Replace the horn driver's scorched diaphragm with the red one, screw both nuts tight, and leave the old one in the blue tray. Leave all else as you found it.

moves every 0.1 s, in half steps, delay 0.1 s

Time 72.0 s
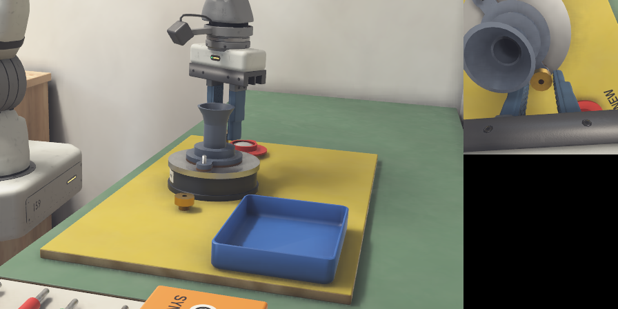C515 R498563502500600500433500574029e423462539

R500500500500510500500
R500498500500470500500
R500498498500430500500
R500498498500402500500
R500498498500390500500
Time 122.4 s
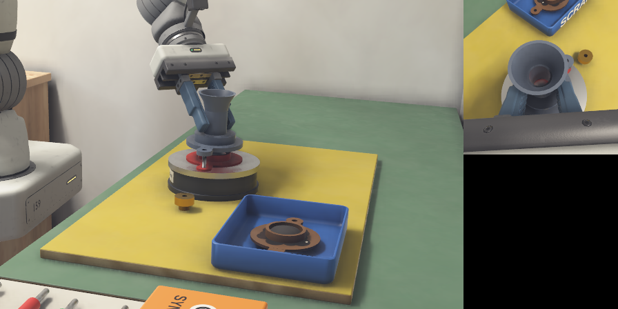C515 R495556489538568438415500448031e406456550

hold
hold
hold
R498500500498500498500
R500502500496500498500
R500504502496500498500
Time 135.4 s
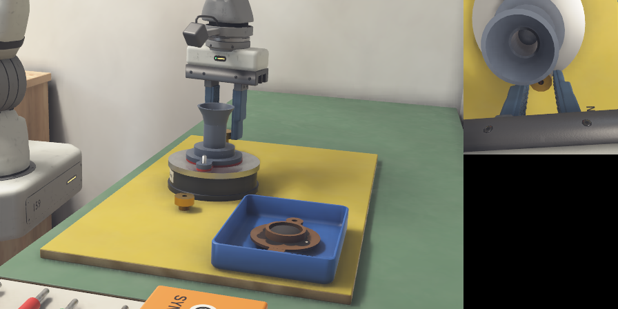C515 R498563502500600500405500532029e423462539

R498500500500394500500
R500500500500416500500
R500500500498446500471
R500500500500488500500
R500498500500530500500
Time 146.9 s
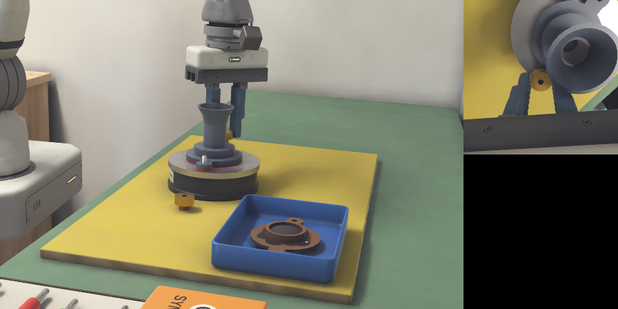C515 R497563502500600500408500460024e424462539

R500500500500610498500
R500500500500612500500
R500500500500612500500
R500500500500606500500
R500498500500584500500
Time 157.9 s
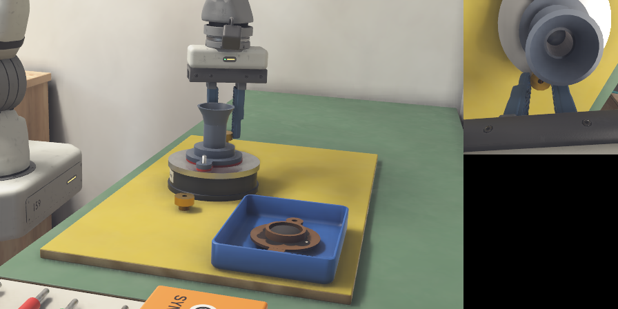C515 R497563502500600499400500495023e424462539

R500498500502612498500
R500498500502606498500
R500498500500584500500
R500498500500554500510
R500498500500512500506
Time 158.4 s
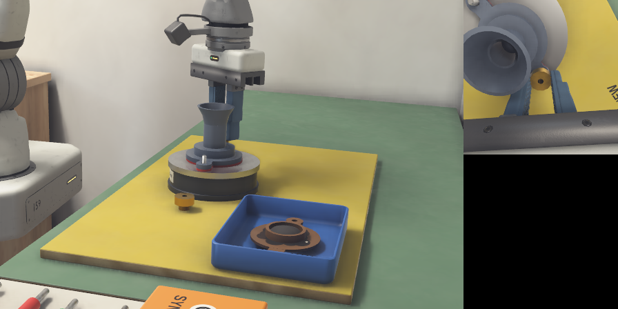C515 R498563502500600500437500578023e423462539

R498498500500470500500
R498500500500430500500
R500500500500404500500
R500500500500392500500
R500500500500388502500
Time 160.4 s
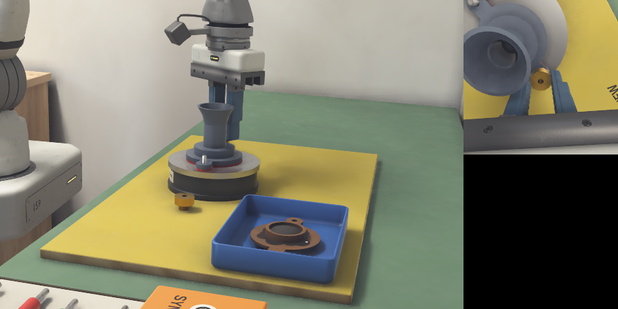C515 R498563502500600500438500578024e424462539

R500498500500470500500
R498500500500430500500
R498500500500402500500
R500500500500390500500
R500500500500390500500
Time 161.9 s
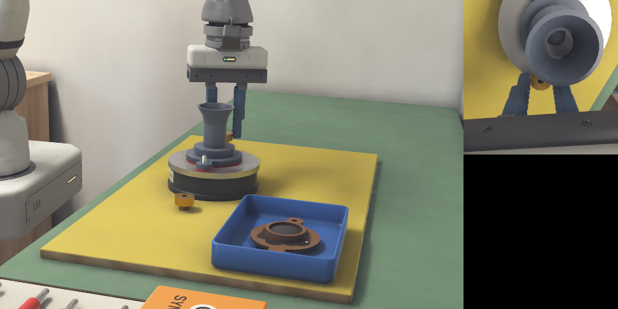C515 R497563502500600500400500494025e424462539

R500500500500612498500
R500500500500606498500
R500500500500584500500
R500498500500554500510
R500498500500512500504
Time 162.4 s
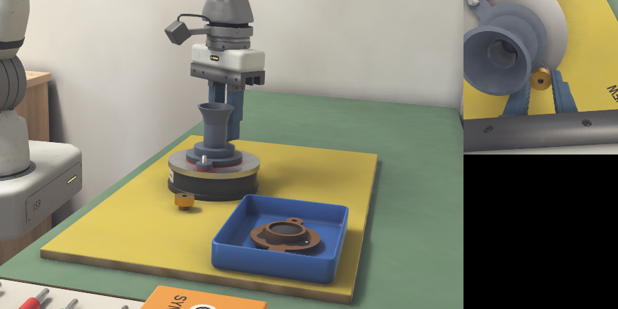C515 R498563502500600499437500578025e424462539

R500498500500470500500
R500498500500430500500
R500500500500402500500
R498500500500392500500
R498500500500390500500
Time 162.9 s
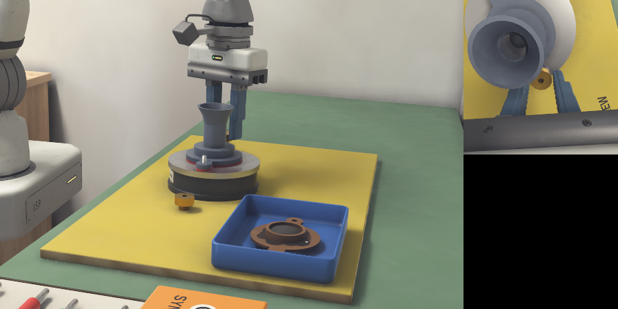C515 R498563502500600499414500551029e423462539

R500500500500388500500
R500500500500392500500
R500500500500416500500
R500500500498444500500
R500500500498472500500
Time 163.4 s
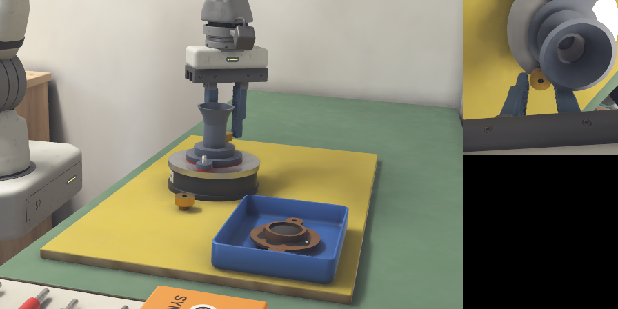C515 R497563502500600500409500460029e423462539

R500500500500490500500
hold
hold
R500498500500520500471
R500498500500542500500
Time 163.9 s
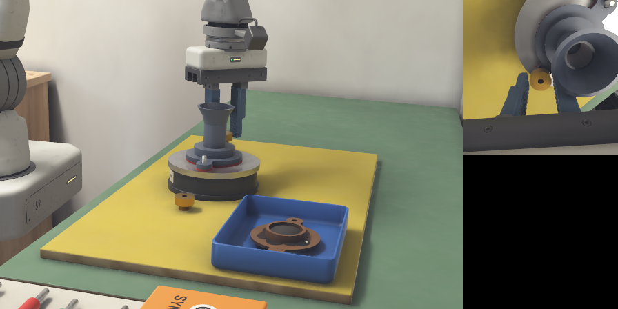C515 R497563502500600500415500448029e423462539

R500500500500572500500
R500500500500596500500
R500500500500608500500
R500500500502612498500
R500500500502612498500
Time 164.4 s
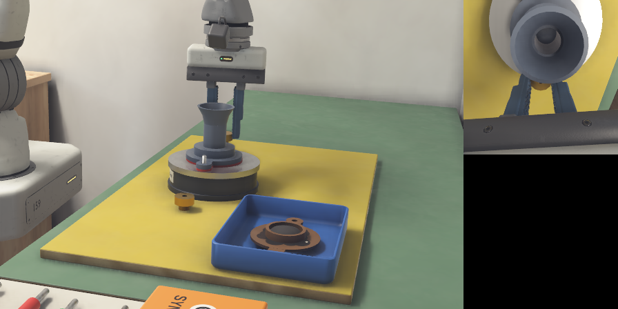C515 R497563502500600499401500515023e424462539

R500500500500606498500
R500500500500584500500
R500500500500554500510
R500500500500512500506
R500500500500470500500
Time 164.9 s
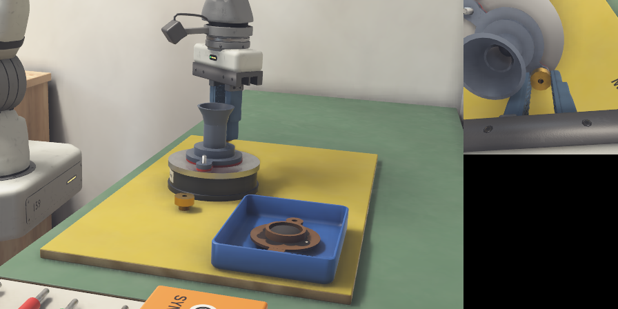C515 R497563502500600500444500583024e424462539

R500500500500430500500
R500500500500402500500
R500500500500392500500
R500500500500390500500
R500498500498388500500
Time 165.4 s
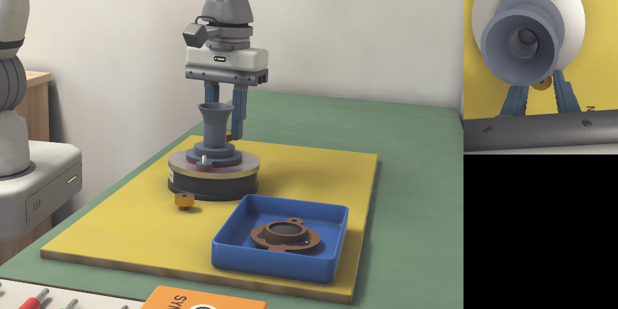C515 R498563502500600500405500532029e424462539

R500498500498392500500
R498500502500416500500
R500500500500446500471
R500500500500490500500
R500500500500530500500
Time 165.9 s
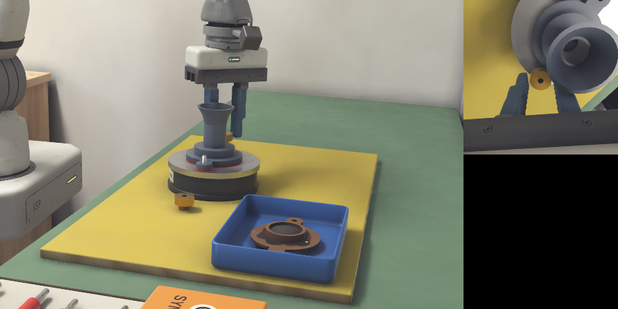C515 R497563502500600500412500452027e423462539

R500500500500570500500
R500500500500598500500
R500500500500610500500
R500500500500612498500
R500500500500610498500
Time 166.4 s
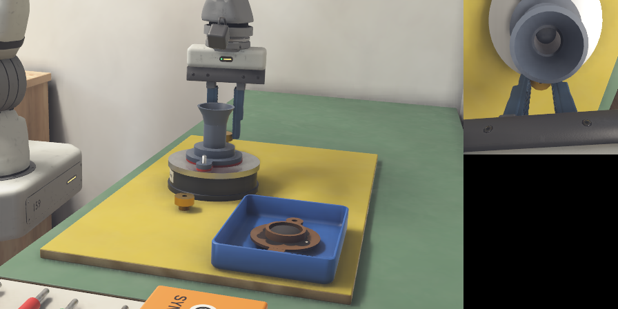C515 R497563502500600499401500515024e424462539

R500500500500606498500
R500500500500584500500
R500500500500554500510
R500500500500510500505
R500500500500470500500
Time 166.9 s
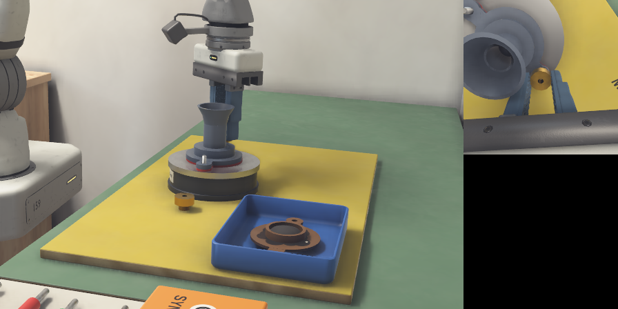C515 R497563502500600499444500583024e424462539

R500500500500432500500
R500498500500404500500
R500498500500390500500
R500500500500388500500
R500500500500388500500
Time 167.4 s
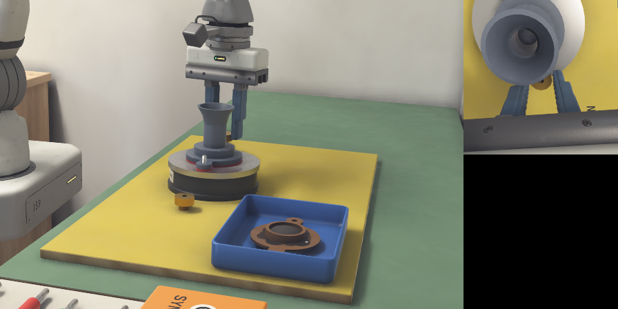C515 R498563502500600500405500532029e423462539

R498500500500394500500
R498500500500416500500
R500500500500446500471
R502500500500490500500
R500498500500530500500
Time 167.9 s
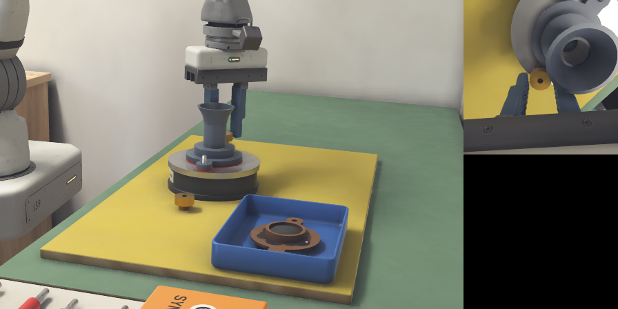C515 R497563502500600500412500452027e423462539

R500498500500570500500
R500498500500598500500
R500498500500610500500
R500498500500612500500
R500498500500612500500
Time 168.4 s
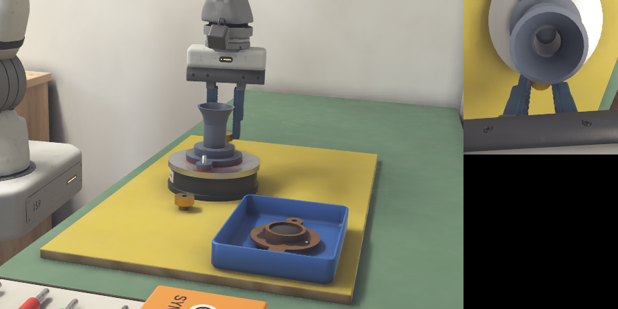C515 R497563502500600500401500515024e424462539

R500498500500606498500
R500498500500584498500
R500498500500560500500
R500498500500532500500
R500500500500512500500
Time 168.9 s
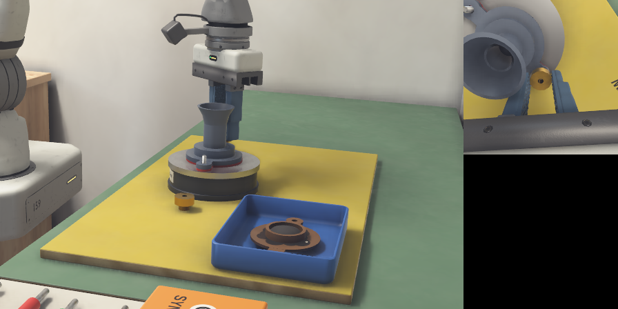C515 R498563502500600500444500583025e423462539

hold
hold
R500500500500488500510
R500500500500470500504
R500500500500444500500
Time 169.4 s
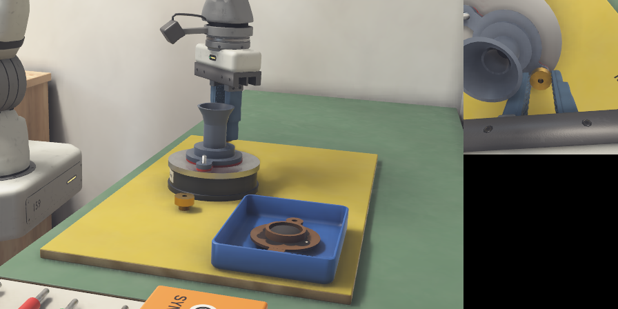C515 R498563502500600500445500584025e423462539

R500500500500422500500
R498498500500412500500
R498498500500416500500
R500500500500434500500
R500500500498458500471
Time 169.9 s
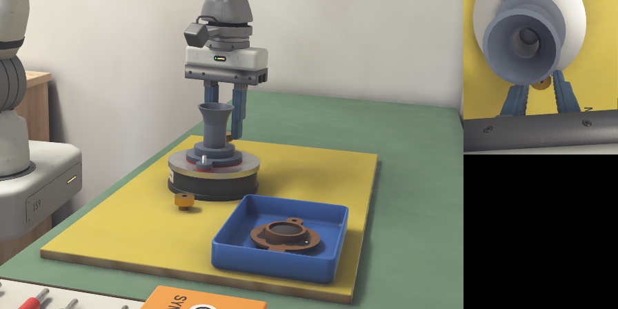C515 R497563502500600500405500532029e423462539

R500500500498492500500
R500500500500524500500
R500500500502556500500
R500500500500578500500
R500500500500588500500
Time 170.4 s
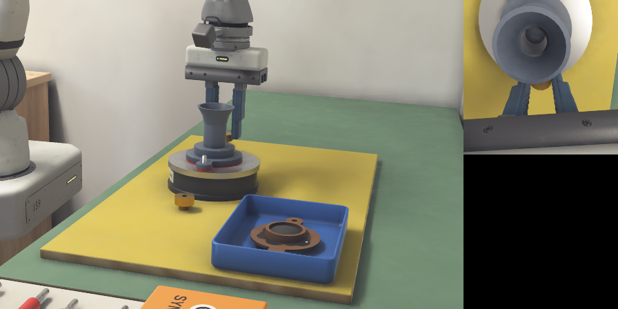C515 R497563502500600500406500534025e423462539

R500500500500584500500
R500500500500568500500
R500500500500548500500
R500500500500526500500
hold
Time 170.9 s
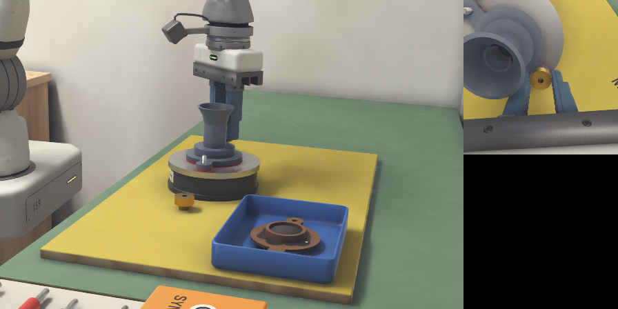C515 R498563502500600499444500583025e424462539

hold
R500500500500488500510
R500500500500470500504
R500500500500444500500
R498500500500424500500
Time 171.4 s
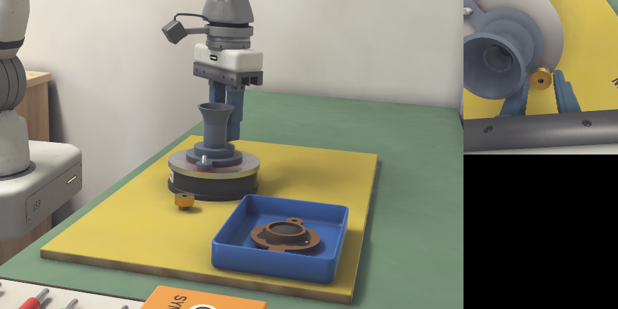C515 R498563502500600499439500579034e424462539

R498498500500414500500
R500498500500416500500
R502500500500434500500
R500500500500460500471
R500500500500492500500
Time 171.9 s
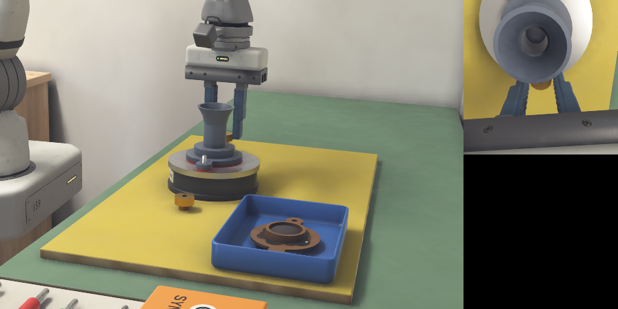C515 R498563502500600500402500521029e424462539

R500500500500524500500
R500500500500556500500
R500500500500578500500
R500498500500588498500
R500498500500586498500
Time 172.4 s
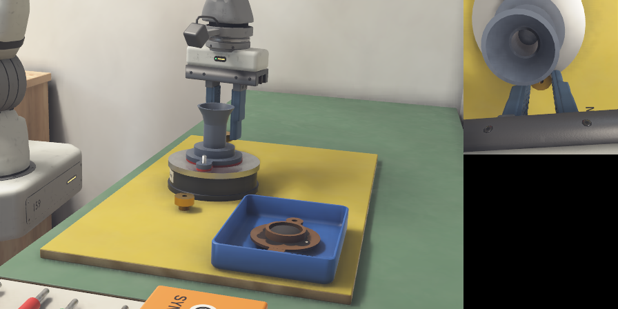C515 R497563502500600500412500548025e424462539

R500500500500566500500
R500500500500546500500
R500500500500526500500
hold
hold
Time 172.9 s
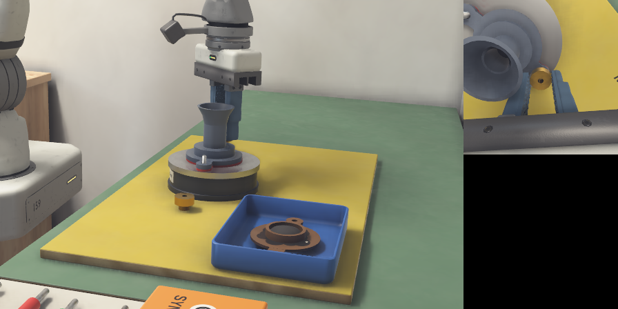C515 R498563502500600499447501585025e423462539

R500500500500502500510
R500500500500502500505
hold
hold
hold
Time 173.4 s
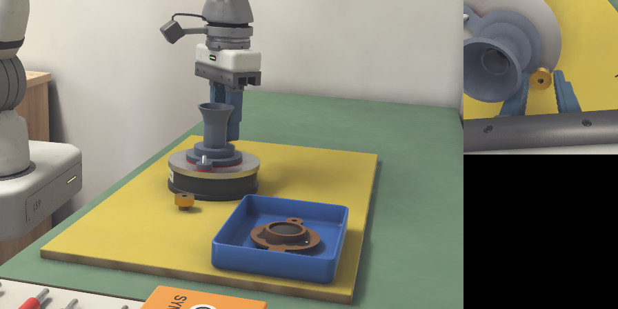C515 R498563502500600499448501586030e424462539

hold
R498484500
R498464500
R498436500
R500418496500496500512
R496416484500486500500
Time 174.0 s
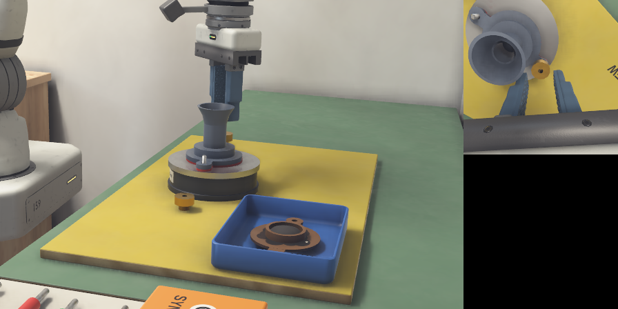C515 R497553502500600499448501585030e421461541

R489430470502478500500
R485456458502470500500
R485480454500466500500
R485500452500464502500
R485510452500464502500
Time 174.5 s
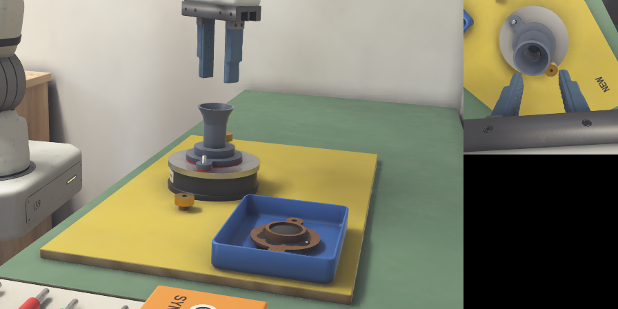C515 R494540493500600500429500570042e417459540

R487516450500466500500
R485518452498466500500
R485520452498464500500
R485520452500464500500
R485524452500464500500
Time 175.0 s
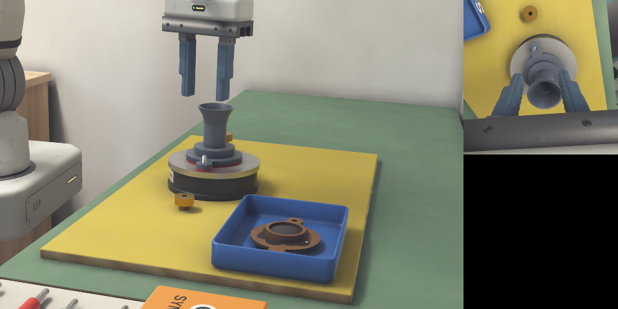C515 R491545480500600500410500543042e419461535

R485532452500464500500
R485542452500466500500
R485554454500468500500
R489568464500474500500
R494576476498482500500
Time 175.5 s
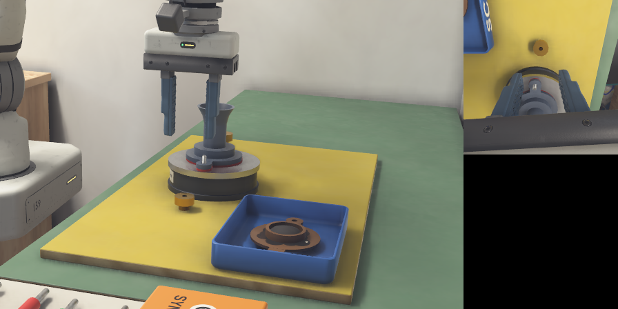C515 R487556468500600501401500513042e422464527

R496564488498490500500
R498542496
R500518500
R500506500
hold
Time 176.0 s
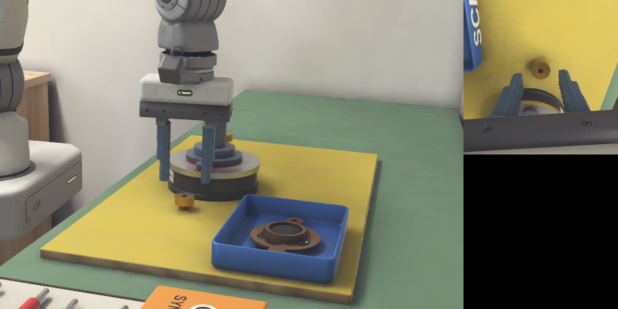C515 R486569465500600500400500506042e426467522

hold
R500506500500500500491
R500516500
R500526500
R500530500
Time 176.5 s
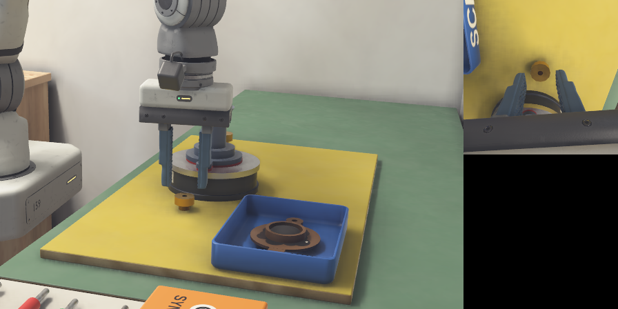C515 R486571465500600500400500506033e427468522

R500526500
R500518500
R500508500
hold
R500500500500500500467
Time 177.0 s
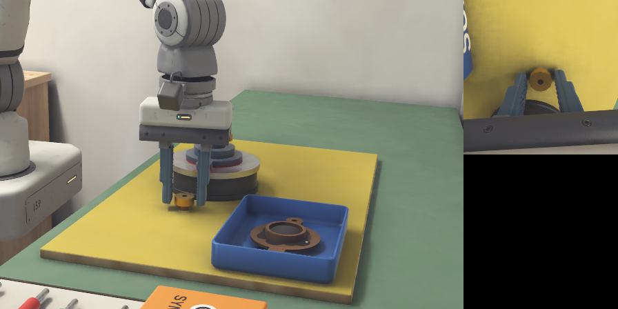C515 R486576465500600500400500506033e428469520

hold
hold
hold
hold
hold
R500482502500498500500
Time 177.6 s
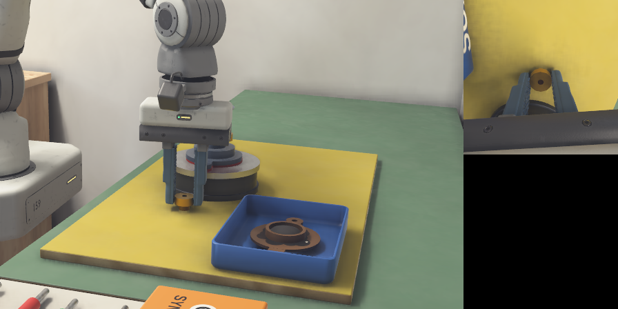C515 R486576465500600500400500506025e428469520

R500462504500494500500
R504444512500484500500
R508438520500472500500
R512442524500464500500
R510454526500462500500
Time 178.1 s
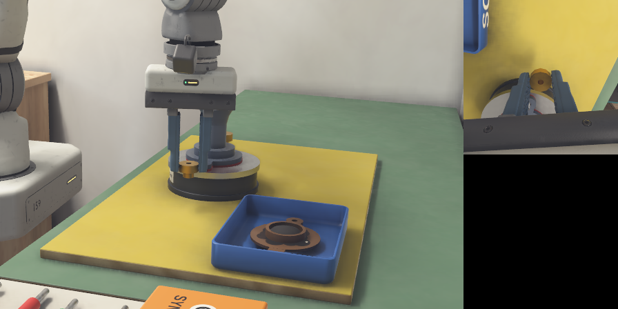C515 R487564468500600500400500491025e425466524

R512464526500462500500
R512470526500462500500
R512478526500462500500
R510490524500464500500
R506510516500474500500
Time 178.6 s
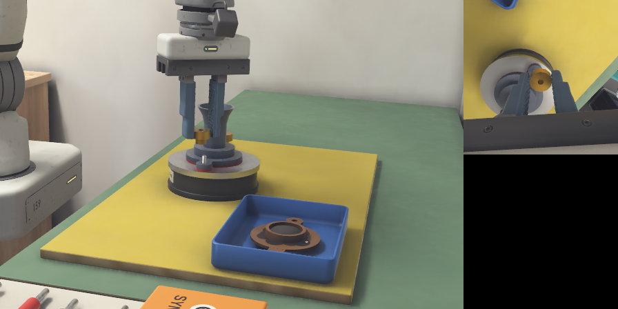C515 R490556475500600500410499457025e423464529

R504524510500486498500
R502518504
R500506502500498500500
hold
hold
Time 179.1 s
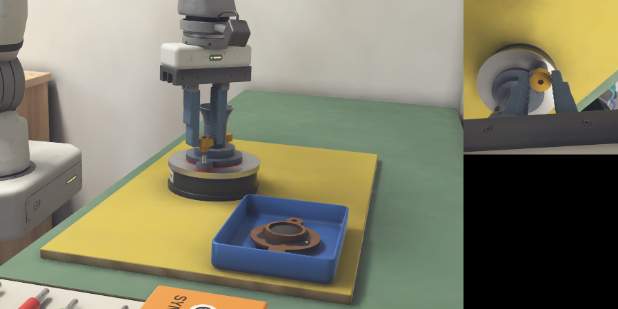C515 R491559477500600500415500448025e424464530

R500506500
R500512500
R500516500
R500514500
R500508500
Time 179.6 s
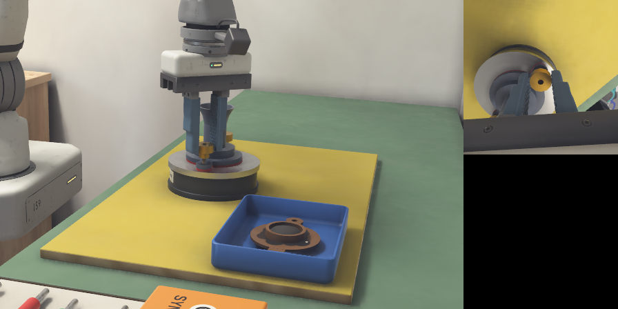C515 R491562477500600500415500448025e425464529

hold
hold
R500500500500520500500
R500500500500542500500
R500500500500572500500
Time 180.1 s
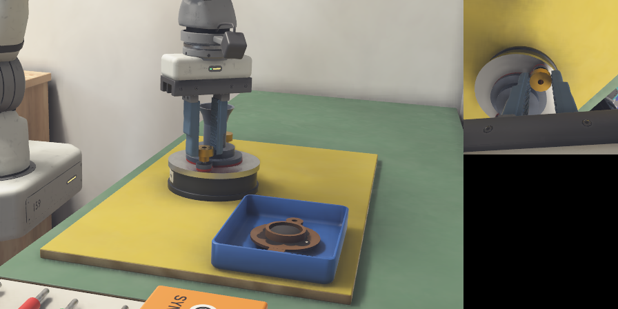C515 R491563477500600500410500457025e425465529

R500500500500596498500
R500500500500608498500
R498500500500612498500
R498500500500612498500
R498500500500606498500
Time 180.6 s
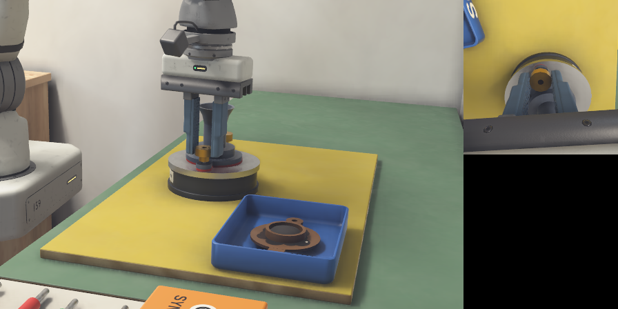C515 R491563477500600499411500545025e425465529

R498498500500584498500
R498500500500554500510
R498500500500510500504
R498500500500470500500
R500498500500432500500
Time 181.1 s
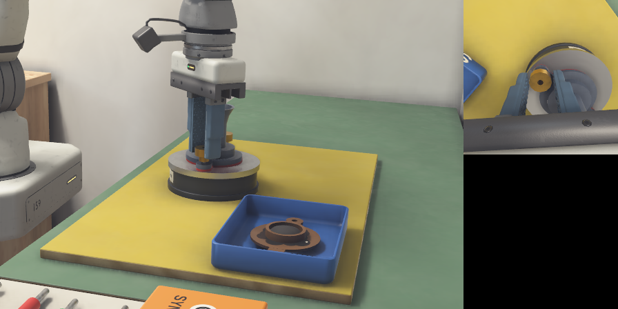C515 R491563477500600500440500580029e425465529

R500498500500404500500
R500500500500390500500
R500500500500388500500
R500500500500388500500
R500500500500394500500
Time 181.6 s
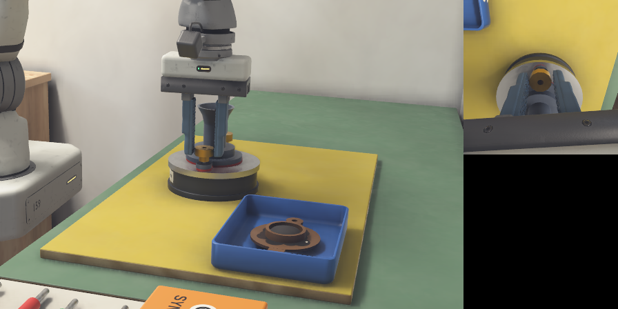C515 R491563477500600500400500502029e425465529

R500500500498416500500
R500500500498446500471
R500498500500490500500
R500498500500530500500
R500498500500570500500
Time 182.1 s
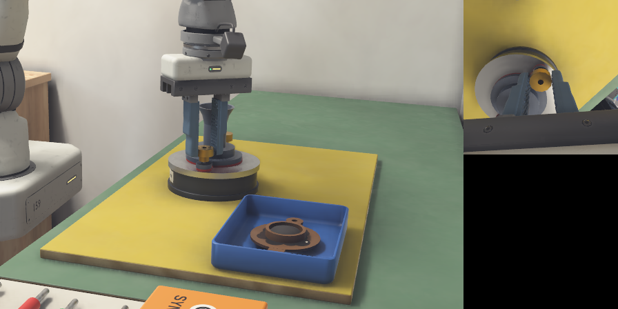C515 R491563477500600500410500456025e425465529

R500498500500598498500
R500498500500610498500
R500498500500612498500
R500498500502612498500
R500498500502606498500
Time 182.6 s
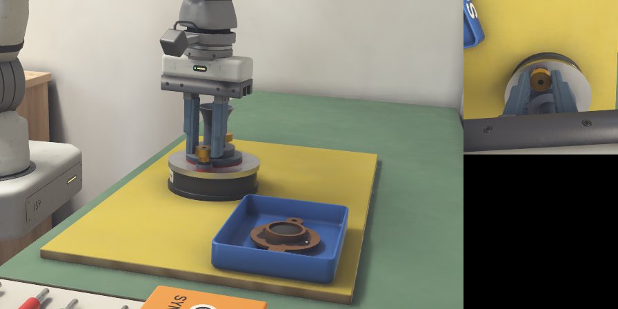C515 R491563477500600499411500545025e425465529

R498498500500584498500
R498498500500554500510
R498498500500510500504
R498498500500470500500
R500498500500430500500
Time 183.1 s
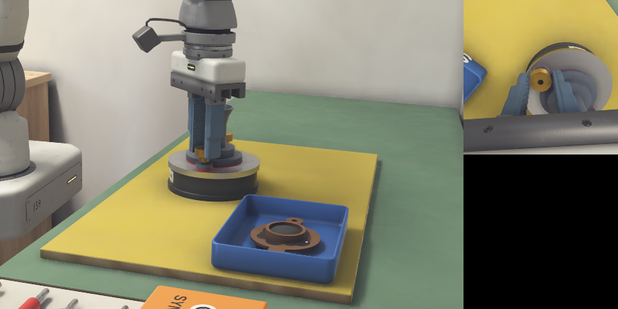C515 R491563477500600500440500580030e425465529

R500500500500402500500
R500500500498390500500
R500500500498390500500
R500500500500390500500
R500500500500394502500
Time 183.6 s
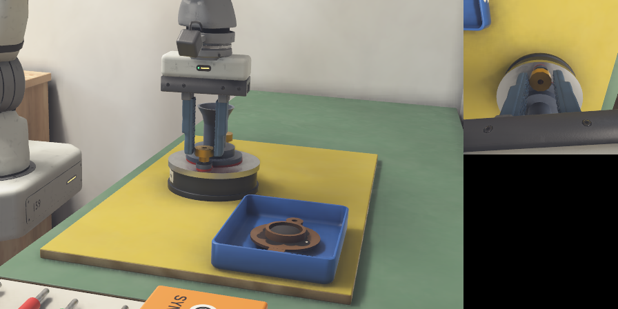C515 R491563477500600499400500502029e425464529

R500500500500416500500
R500500502500446500471
R498500500500488500500
R500500500500530500500
R500500500500570500500
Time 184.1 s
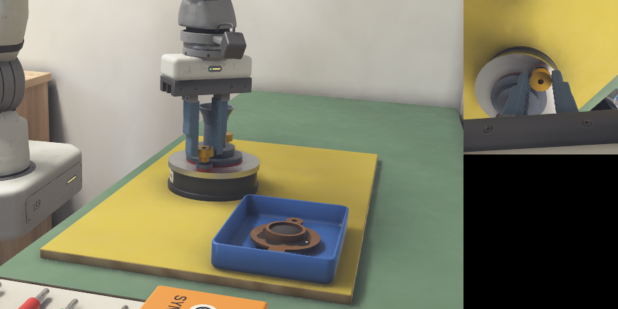C515 R491563477500600500410500456025e425465529

R500500500500598500500
R500500500500610498500
R500500500500612498500
R500500500500610498500
R500500500500606498500
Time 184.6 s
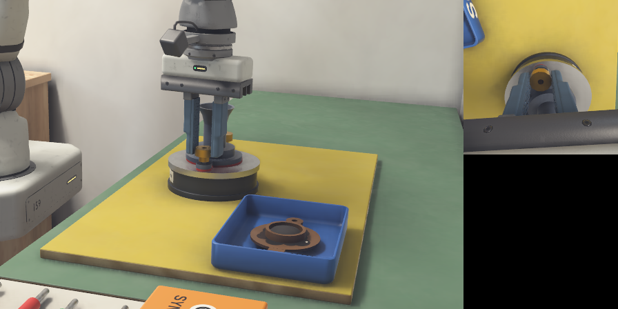C515 R491563477500600499411500545025e425465529

R498498500500584498500
R498498500500554498510
R498498500500512498504
R498498500500470500500
R498498500500430500500
